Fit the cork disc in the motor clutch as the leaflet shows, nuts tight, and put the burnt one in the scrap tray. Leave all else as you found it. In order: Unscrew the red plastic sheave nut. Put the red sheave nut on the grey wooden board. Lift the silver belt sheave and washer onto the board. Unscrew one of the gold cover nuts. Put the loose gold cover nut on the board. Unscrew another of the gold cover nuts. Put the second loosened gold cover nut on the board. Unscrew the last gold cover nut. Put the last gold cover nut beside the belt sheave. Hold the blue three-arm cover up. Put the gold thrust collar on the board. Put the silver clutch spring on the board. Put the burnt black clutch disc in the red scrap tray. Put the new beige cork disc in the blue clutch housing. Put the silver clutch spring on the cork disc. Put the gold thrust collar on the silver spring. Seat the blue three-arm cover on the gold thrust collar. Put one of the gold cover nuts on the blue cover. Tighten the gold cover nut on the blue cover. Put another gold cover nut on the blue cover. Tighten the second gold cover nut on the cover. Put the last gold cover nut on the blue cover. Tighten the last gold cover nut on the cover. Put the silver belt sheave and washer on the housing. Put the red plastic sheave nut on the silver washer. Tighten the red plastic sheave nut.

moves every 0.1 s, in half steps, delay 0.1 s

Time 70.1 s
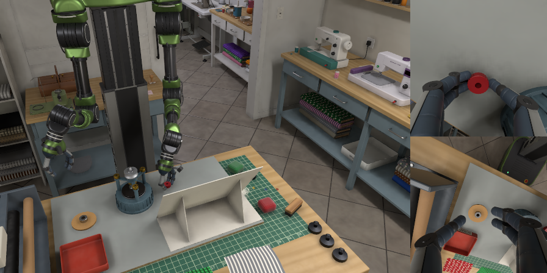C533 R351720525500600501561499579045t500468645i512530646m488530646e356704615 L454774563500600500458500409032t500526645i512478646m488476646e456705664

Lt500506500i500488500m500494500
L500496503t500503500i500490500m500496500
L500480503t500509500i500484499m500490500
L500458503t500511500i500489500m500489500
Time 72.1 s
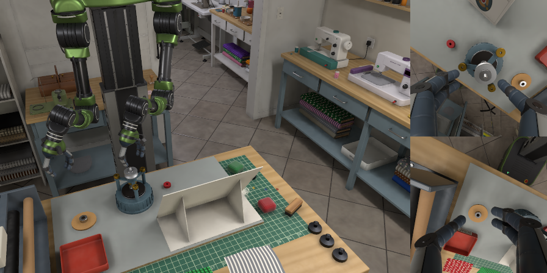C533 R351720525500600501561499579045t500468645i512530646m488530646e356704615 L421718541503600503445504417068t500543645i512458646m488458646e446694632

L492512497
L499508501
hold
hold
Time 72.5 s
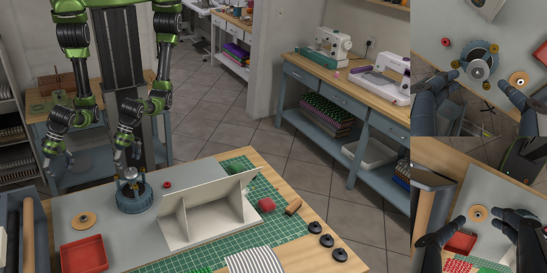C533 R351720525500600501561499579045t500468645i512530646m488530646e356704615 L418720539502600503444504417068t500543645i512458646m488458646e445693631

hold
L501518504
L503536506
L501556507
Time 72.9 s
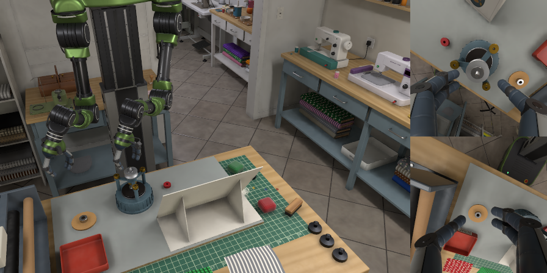C533 R351720525500600501561499579045t500468645i512530646m488530646e356704615 L418721538502600502444503417068t500543645i512458646m488458646e445694631

L501562504
L501556504
L501542504t500495500i500504500m500504500
L501524501t500488500i500512500m500512500
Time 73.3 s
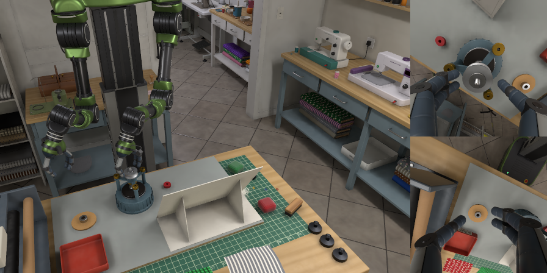C533 R351720525500600501561499579045t500468645i512530646m488530646e356704615 L418732539502600503444504417068t500543645i512458646m488458646e446695634

L501512501t500488500i500512500m500512500
Lt500488500i500512500m500512500
Lt500499500i500500499m500501500
Lt500496499i500502499m500503499
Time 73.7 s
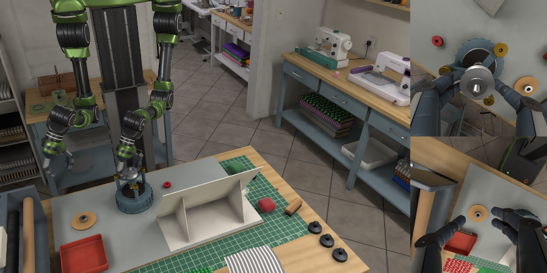C533 R351720525500600501561499579045t500468645i512530646m488530646e356704615 L418735539502600503444503417046t500532645i512469647m488469647e446696635

Lt500490497i500507498m500508498
Lt500485496i500511498m500511497
L500498503
Lt500485496i500512498m500514497
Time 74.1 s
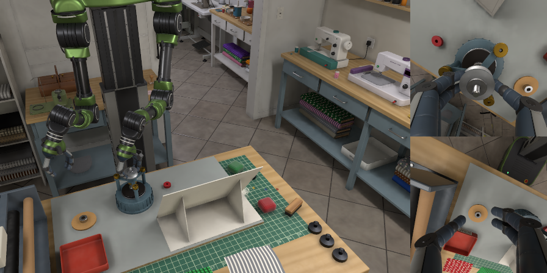C533 R351720525500600501561499579045t500468645i512530646m488530646e356704615 L418735539502600503444503417043t500529644i512470646m488470646e446696635

L501488504
L501468504
L503448503
L501436501
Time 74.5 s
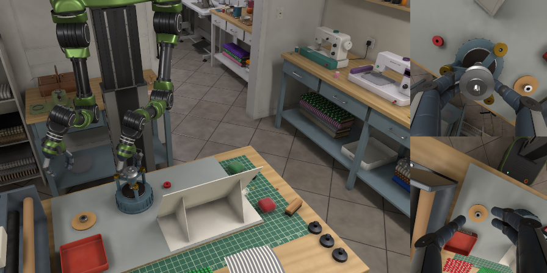C533 R351720525500600501561499579045t500468645i512530646m488530646e356704615 L418733539502600502444503417042t500529644i512470646m488470646e446696635

L504436507501502501500
L508446517501506501500
L520466542500512500500
L533486571500520500500
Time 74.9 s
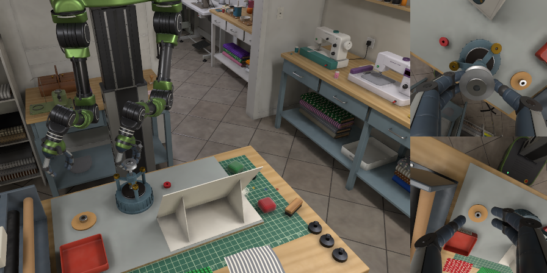C533 R351720525500600501561499579045t500468645i512530646m488530646e356704615 L419723540502600503443503418042t500529644i512471646m488470646e446695633

L543508594500528500500
L549526607500532500500
L551546608500534500500
L548562605501534499500
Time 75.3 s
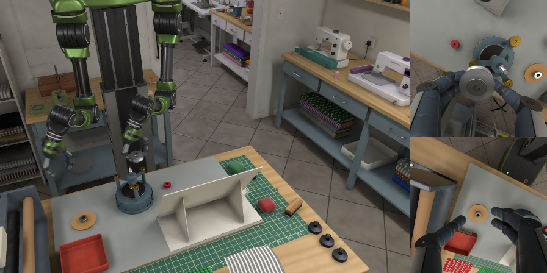C533 R351720525500600501561499579045t500468645i512530646m488530646e356704615 L425723554502600502431503428042t500529644i512471646m488470646e450700645

L543578594503534500500
L539592584503534500500
L533604571500534500500
L526612558500534500500
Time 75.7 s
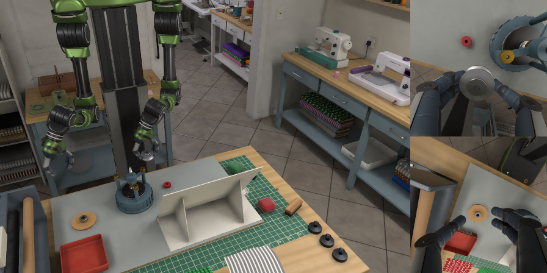C533 R351720525500600501561499579045t500468645i512530646m488530646e356704615 L433737571503600502417503444042t500529644i512471646m488470646e454704663

L519616545500534500500
L513620532500534500500
L508608520500530500500
L505586512500522500500
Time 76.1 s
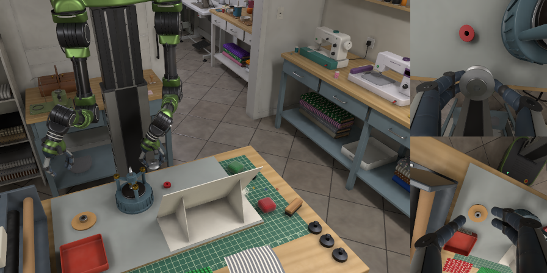C533 R351720525500600501561499579045t500468645i512530646m488530646e356704615 L437758580503600501407503463042t500529644i512471646m488470646e455705672

L503554506500512500500
hold
L500506503
hold
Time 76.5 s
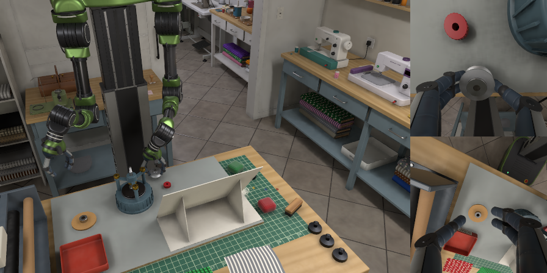C533 R351720525500600501561499579045t500468645i512530646m488530646e356704615 L437770581503600501404503473042t500529644i512471646m488470646e455705671

hold
L500508503
L501518501
L501522501
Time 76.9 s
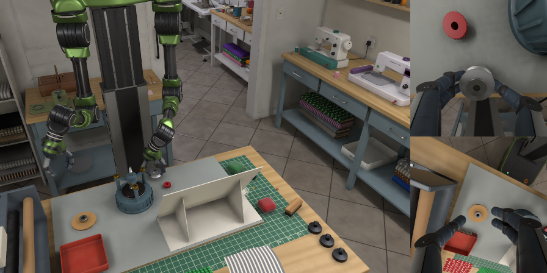C533 R351720525500600501561499579045t500468645i512530646m488530646e356704615 L437771581503600501404503473042t500529644i512471646m488470646e455705671

L501520501t500489498i500509498m500510498
L500510503499498499500t500496500i500503500m500503500
L500504503499496499500t500501500i500499500m500499500
Lt500502500i500498500m500498500
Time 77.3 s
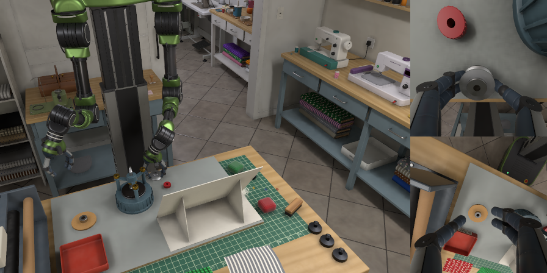C533 R351720525500600501561499579045t500468645i512530646m488530646e356704615 L437774581504600501404504472043t500530645i512470646m488470646e455705671

Lt500503500i500497500m500497500
Lt500504500i500496500m500496500
Lt500513500i500488500m500488500
Lt500515500i500490500m500490500
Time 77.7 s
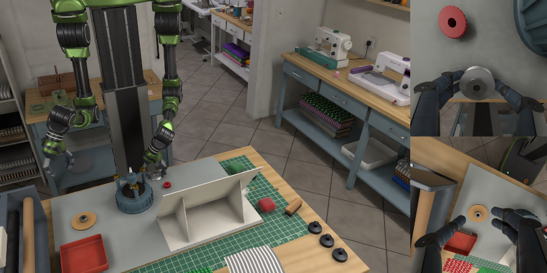C533 R351720525500600501561499579045t500468645i512530646m488530646e356704615 L437774581504600501404504471050t500533645i512466646m488466646e455705671

L500498503t500514500
L500484503t500510500
L501464501t500499501i500504500m500504500
L500444500500504500500t500488501i500512500m500512500
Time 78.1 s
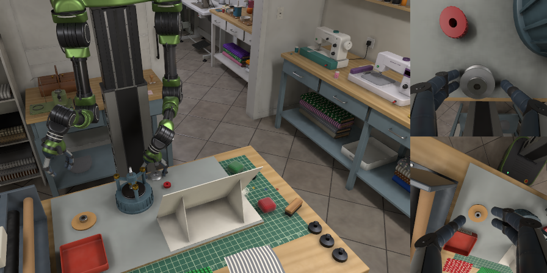C533 R351720525500600501561499579045t500468645i512530646m488530646e356704615 L437773581504600501404504471074t500549645i512458646m488457646e455705672

L500430497500508500500i500512500m500512500
L496412484501514501500t500488500i500512500m500512500
L493398471501520501500t500488500i500510500m500511500
L489392453500526503500t500488500i500505500m500505500
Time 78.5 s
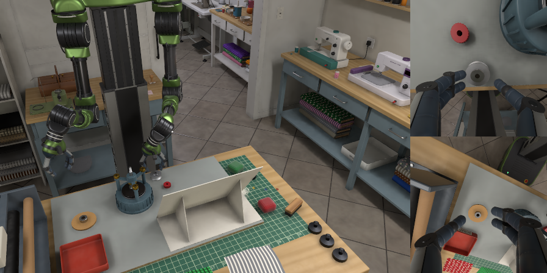C533 R351720525500600501561499579045t500468645i512530646m488530646e356704615 L437759579503600501403503477047t500535646i512471646m488471647e455705671

L487396441501530501500t500495500i500504500m500505500
L484400430501530501500t500498500i500500501m500501500
L483404426501528501500t500496499i500503500m500504500
L481410420501528501500t500497500i500501500m500501500
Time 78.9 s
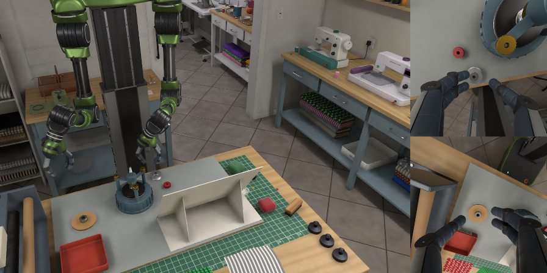C533 R351720525500600501561499579045t500468645i512530646m488530646e356704615 L435741568502600500400502495034t500527646i512475647m488476646e454703656

L479414416501528501500t500496499i500504499m500503499
L478422409499530501500t500499500i500501500m500499500
L477428404499530501500m500499500
L476440400500530503500t500501500i500499500
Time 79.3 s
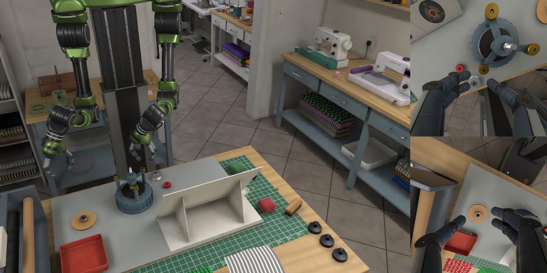C533 R351720525500600501561499579045t500468645i512530646m488530646e356704615 L431726552502600500401502513028t500523645i512478646m488478646e453696635

L476452397501528501500
L477476401499526501500
L480500410499524501500
L484534430499522501500
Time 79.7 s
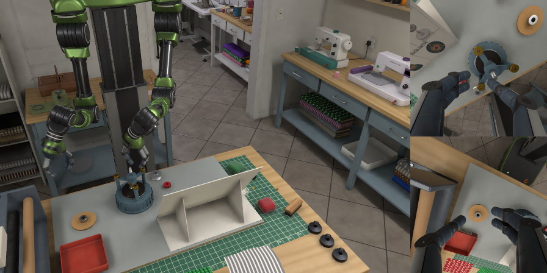C533 R351720525500600501561499579045t500468645i512530646m488530646e356704615 L427719533501600500404501530030t500524645i512477646m488477646e450683615

L488560451499522501500
L494566476499518501500
L498554491
L500534500497506500500
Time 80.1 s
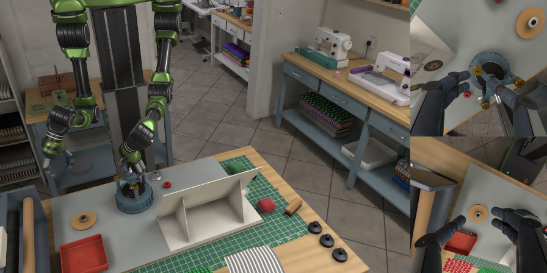C533 R351720525500600501561499579045t500468645i512530646m488530646e356704615 L425729524500600501409500541030t500524645i512477646m488477646e449672604

L501518501
L501508504
hold
hold
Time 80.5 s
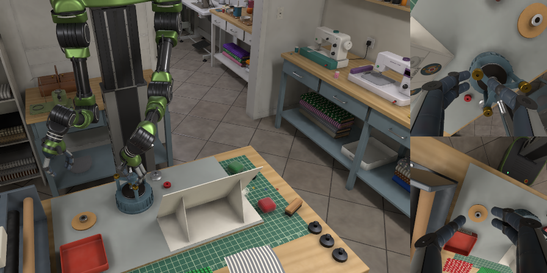C533 R351720525500600501561499579045t500468645i512530646m488530646e356704615 L425733524500600500410500543030t500524645i512477646m488477646e448671603

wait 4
L503498506
hold
hold
hold
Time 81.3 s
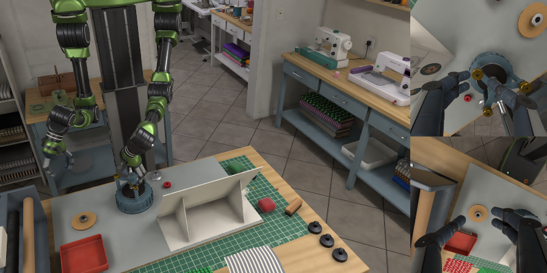C533 R351720525500600501561499579045t500468645i512530646m488530646e356704615 L425733524500600500410500543030t500524645i512477646m488477646e448671603

L501514501
L501530501
L501538501
L501534504t500497500i500504500m500503500
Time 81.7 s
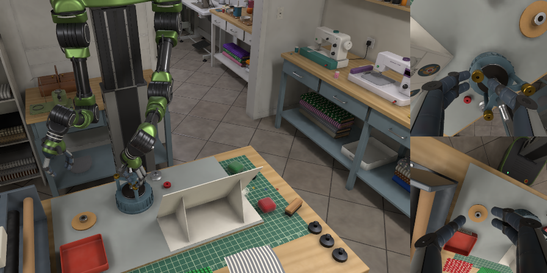C533 R351720525500600501561499579045t500468645i512530646m488530646e356704615 L425736524500600500410500543030t500524645i512477646m488477646e448671603

L501522504t500496500i500505500m500504500
L501512504t500496500m500504500
Lt500496500i500505500m500504500
Lt500496500i500504500m500504500
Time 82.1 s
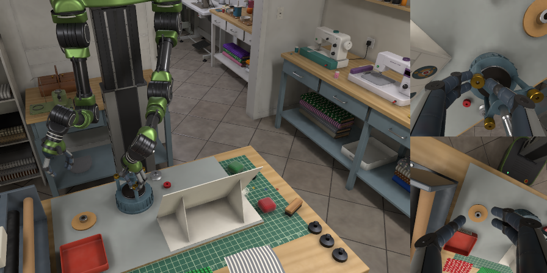C533 R351720525500600501561499579045t500468645i512530646m488530646e356704615 L425741524500600500410500543022t500520645i512482646m488481646e448670602

Lt500496500m500504500
Lt500496499i500503499
Lt500492497i500507497m500505498
L501498504501492501500t500488495i500510496m500508497
L501498501500454500500
L501498501500410500500t500488495i500511496m500509497
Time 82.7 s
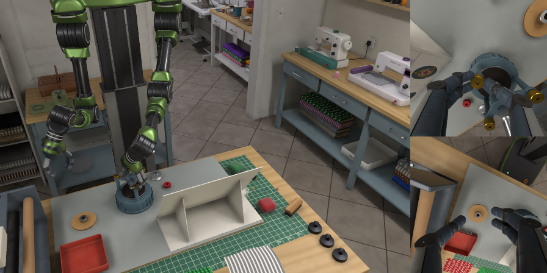C533 R351720525500600501561499579045t500468645i512530646m488530646e356704615 L425741524500600500409500542016t500517645i512484646m488484646e448670602

L501498501499378501500
L503498503499368501500t500486494i500512496m500511496
L501498501499366501500t500484494i500513496m500512496
L501498501499366501500t500482492i500514495m500513495
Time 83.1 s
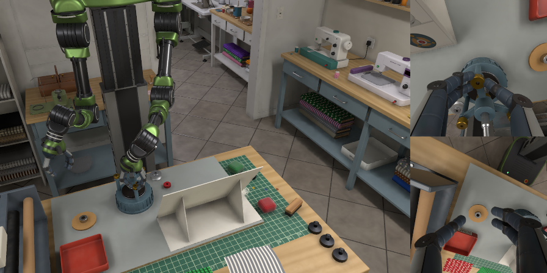C533 R351720525500600501561499579045t500468645i512530646m488530646e356704615 L425741524501600501402501479015t500517645i512485646m488485646e450682614

L501498501497366500500
L503498503497374500500t500487494i500511496m500509496
L501498501497414500500t500495499i500504499m500503499
L501498501497466500500t500501500i500499500m500499500
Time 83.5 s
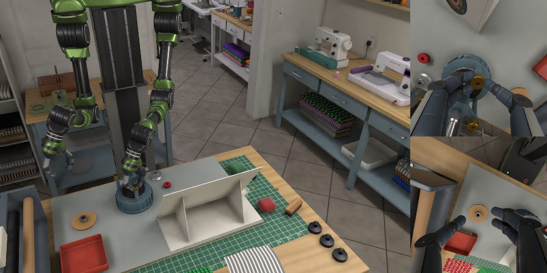C533 R351720525500600501561499579045t500468645i512530646m488530646e356704615 L425741524500600501449501414015t500517644i512485646m488485646e447690624

L500498503499534499500t500502500i500498500m500498500
L501500504499588499500t500503500i500497500m500497500
L501500504500620500500t500504500i500496500m500496500
L500498503499632501500
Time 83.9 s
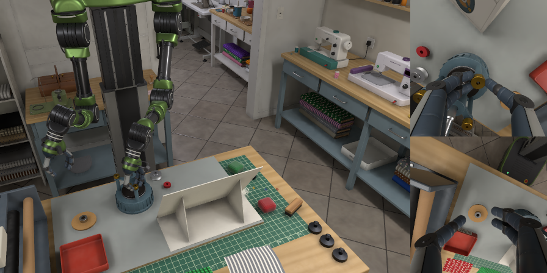C533 R351720525500600501561499579045t500468645i512530646m488530646e356704615 L425741524500600501444501417021t500520645i512482646m488483646e447689624

L499496501500634503500
L500496503500634503500t500497500i500504500m500503500
L501496504500634503500i500505500
L500494506501626501500t500496500i500505500m500504500
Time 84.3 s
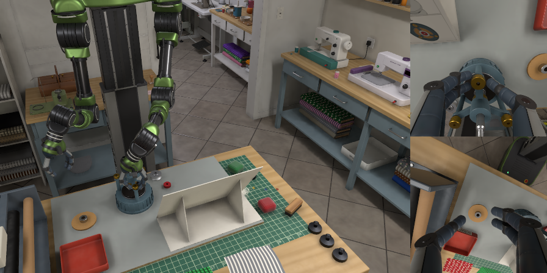C533 R351720525500600501561499579045t500468645i512530646m488530646e356704615 L425741524501600500401501485025t500522645i512480647m488480646e450681613

L500494506501586501500t500499501i500503500m500504501
L500494506501536501500t500495498i500504498m500503499
L501498504501466501500t500488495i500510496m500508497
L500498503500412500500t500483492i500514494m500512494
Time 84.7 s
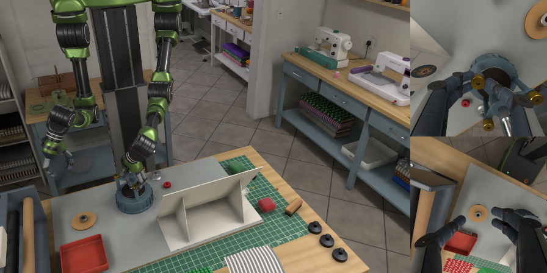C533 R351720525500600501561499579045t500468645i512530646m488530646e356704615 L425741524500600500409500541018t500519645i512484647m488484647e449671603

L501496501500380500500m500512495
L501496501500368500500t500484493i500514495m500513495
L501496501499364501500t500484494
L501496501499364501500
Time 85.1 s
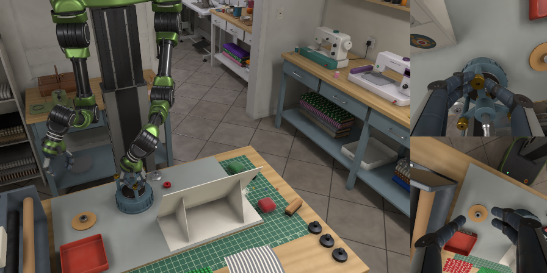C533 R351720525500600501561499579045t500468645i512530646m488530646e356704615 L425741524501600501402501479015t500517644i512485646m488485646e450682613

L503496503497364500500
L501496501497374500500t500488495i500510496m500509496
L501496501497414500500t500496498i500503499m500503499
L501496501497466500500t500501500i500499500m500499500
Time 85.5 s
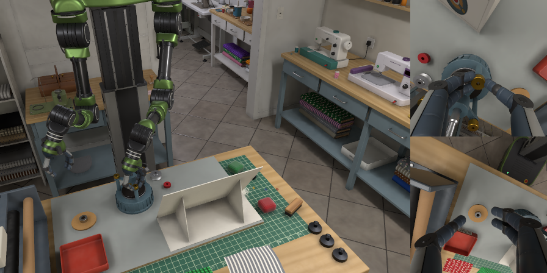C533 R351720525500600501561499579045t500468645i512530646m488530646e356704615 L425741524500600501449501414015t500517644i512486646m488485646e447690624

L500496503497534500500t500502500i500498500m500498500
L500496503499588499500t500503500i500497500m500497500
L500498503500620500500i500497500m500497500
L500498503499632501500t500502500
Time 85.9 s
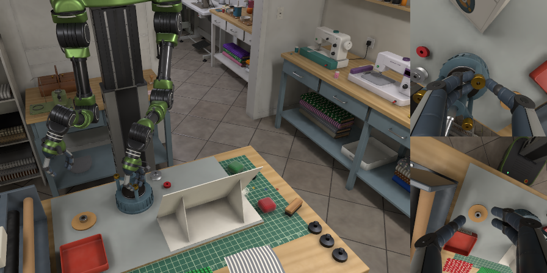C533 R351720525500600501561499579045t500468645i512530646m488530646e356704615 L425741524500600501444501417021t500521644i512483646m488483646e448689624

L500498503500634503500t500501500i500498500m500498500
L500496503500634503500t500498501i500504500m500503501
L498496504500634503500
L500496506501626501500t500497501m500504500
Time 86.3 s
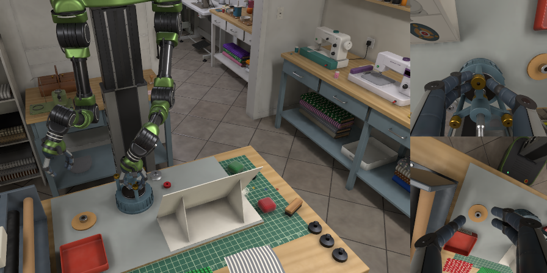C533 R351720525500600501561499579045t500468645i512530646m488530646e356704615 L425741524501600500401501485024t500522645i512481646m488481646e450681613

L500496506501586501500t500496500m500503500
L500494506501536501500t500499500i500501500m500501500
L501496504501468501500t500493497i500506498m500506498
L501498504500412500500t500487494i500512495m500512495
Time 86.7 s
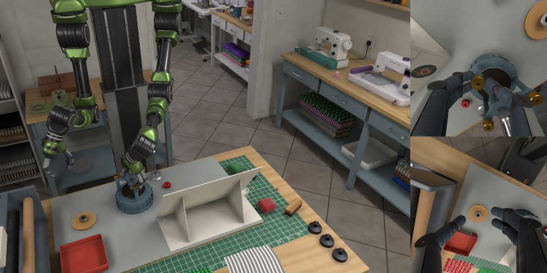C533 R351720525500600501561499579045t500468645i512530646m488530646e356704615 L425741524500600500409500541018t500519646i512484647m488483647e449670603

L503498503500378500500t500483492i500515493m500516493
L501496501500368500500i500514495m500515494
L501496501499366501500
L501496501499364501500
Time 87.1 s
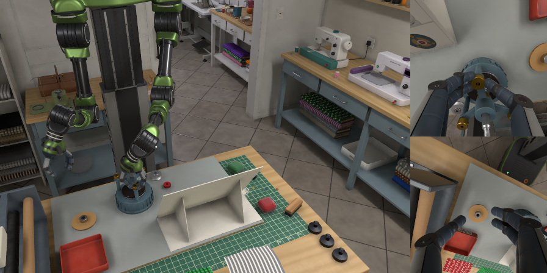C533 R351720525500600501561499579045t500468645i512530646m488530646e356704615 L425741524501600501402501479015t500517644i512486646m488485646e450682614

L501496501497364500500
L501496501497372500500
L501496501496412501500
L500496500496456501500
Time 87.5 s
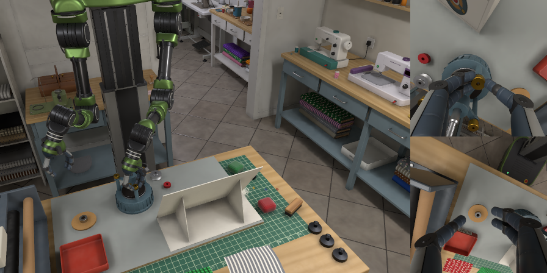C533 R351720525500600501561499579045t500468645i512530646m488530646e356704615 L425741524500600501449501414015t500517644i512486646m488485646e447689624

L500496500497486500500
L501496501499496499500
hold
hold
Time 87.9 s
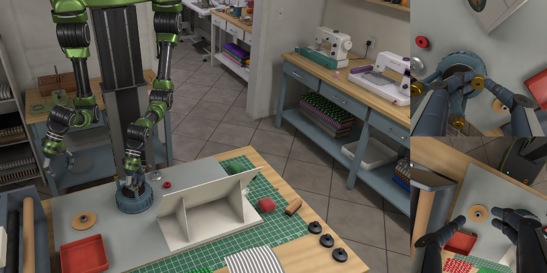C533 R351720525500600501561499579045t500468645i512530646m488530646e356704615 L425741524499600500467500406015t500517644i512486646m488485646e446690626

L501496501500502500500t500488496i500510496m500511496
L500496503500512500500t500496499i500504499m500504499
L500496503500550500500t500501500i500499500m500499500
L500496503500590500500t500502500i500498500m500498500
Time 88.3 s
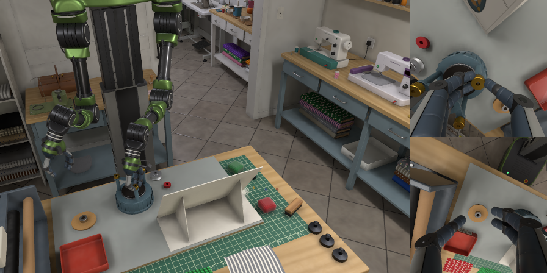C533 R351720525500600501561499579045t500468645i512530646m488530646e356704615 L425741524500600500465500406016t500518644i512485646m488485646e446690625

L500498503500620500500t500503500i500497500m500497500
L498498504499630501500t500503500i500497500m500496500
L500498503500634503500
L500498503500634503500t500498501i500503500m500504500
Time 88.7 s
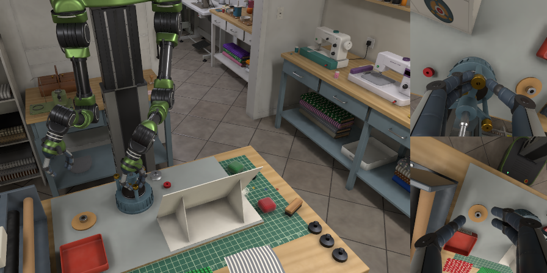C533 R351720525500600501561499579045t500468645i512530646m488530646e356704615 L425741524501600500416501446022t500521645i512482647m488482646e449687619

L501496504500634503500i500504500
L500496506501626501500t500496501
L500496508501588501500t500495500m500499500
L500496506501536501500t500496499i500503499m500503499
